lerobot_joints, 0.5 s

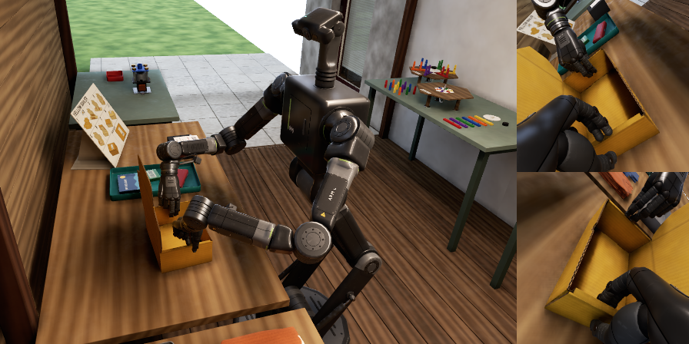R joints 31 25 -31 85 64 -78 -60, 466 -133 851, 10 -3 -100, 10 99 -2, 6, tips 16 35 123, 23 54 123, 6 57 123, -10 43 54, -22 42 51. L joints 42 35 -45 90 80 -73 -51, 451 125 899, 2 -2 -100, -10 99 -2, 20, tips 15 -29 125, 24 -65 126, 7 -65 125, -10 -40 66, -21 -39 59. Torso joints 372. Base. Camera 656 1136 1728, -33 -81 -48, -94 35 5
{"right_j1.pos": 31.3, "right_j2.pos": 25.3, "right_j3.pos": -30.9, "right_j4.pos": 85.3, "right_j5.pos": 64.2, "right_j6.pos": -77.9, "right_j7.pos": -60.4, "right_grip.pos": 6, "right_thumb_x.pos": 16.4, "right_thumb_y.pos": 34.7, "right_thumb_z.pos": 123.2, "right_index_x.pos": 22.7, "right_index_y.pos": 54.5, "right_index_z.pos": 123.3, "right_middle_x.pos": 6.0, "right_middle_y.pos": 57.0, "right_middle_z.pos": 123.0, "right_ring_x.pos": -9.8, "right_ring_y.pos": 43.2, "right_ring_z.pos": 53.5, "right_little_x.pos": -22.3, "right_little_y.pos": 42.2, "right_little_z.pos": 51.0, "left_j1.pos": 41.5, "left_j2.pos": 34.8, "left_j3.pos": -45.3, "left_j4.pos": 89.6, "left_j5.pos": 79.9, "left_j6.pos": -73.2, "left_j7.pos": -50.6, "left_grip.pos": 21, "left_thumb_x.pos": 14.9, "left_thumb_y.pos": -29.5, "left_thumb_z.pos": 124.5, "left_index_x.pos": 23.9, "left_index_y.pos": -64.5, "left_index_z.pos": 125.7, "left_middle_x.pos": 6.7, "left_middle_y.pos": -64.8, "left_middle_z.pos": 125.2, "left_ring_x.pos": -9.7, "left_ring_y.pos": -39.9, "left_ring_z.pos": 65.5, "left_little_x.pos": -21.1, "left_little_y.pos": -38.9, "left_little_z.pos": 59.4, "t1.pos": 372.2, "forward.pos": 0.0, "left.pos": 0.0, "turn_left.pos": 0.0}

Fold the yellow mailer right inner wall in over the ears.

{"right_j1.pos": 31.0, "right_j2.pos": 24.6, "right_j3.pos": -31.7, "right_j4.pos": 82.9, "right_j5.pos": 63.7, "right_j6.pos": -77.6, "right_j7.pos": -61.1, "right_grip.pos": 0, "right_thumb_x.pos": 16.2, "right_thumb_y.pos": 43.5, "right_thumb_z.pos": 120.2, "right_index_x.pos": 22.8, "right_index_y.pos": 55.2, "right_index_z.pos": 122.9, "right_middle_x.pos": 5.8, "right_middle_y.pos": 57.0, "right_middle_z.pos": 122.2, "right_ring_x.pos": -10.0, "right_ring_y.pos": 43.2, "right_ring_z.pos": 56.2, "right_little_x.pos": -21.9, "right_little_y.pos": 42.3, "right_little_z.pos": 51.2, "left_j1.pos": 41.1, "left_j2.pos": 34.5, "left_j3.pos": -46.1, "left_j4.pos": 89.0, "left_j5.pos": 78.8, "left_j6.pos": -73.0, "left_j7.pos": -50.8, "left_grip.pos": 27, "left_thumb_x.pos": 15.0, "left_thumb_y.pos": -29.3, "left_thumb_z.pos": 124.6, "left_index_x.pos": 24.9, "left_index_y.pos": -75.5, "left_index_z.pos": 126.7, "left_middle_x.pos": 6.7, "left_middle_y.pos": -64.8, "left_middle_z.pos": 125.2, "left_ring_x.pos": -9.7, "left_ring_y.pos": -40.0, "left_ring_z.pos": 65.7, "left_little_x.pos": -20.8, "left_little_y.pos": -38.9, "left_little_z.pos": 59.4, "t1.pos": 371.3, "forward.pos": -0.1, "left.pos": 0.1, "turn_left.pos": 0.0}
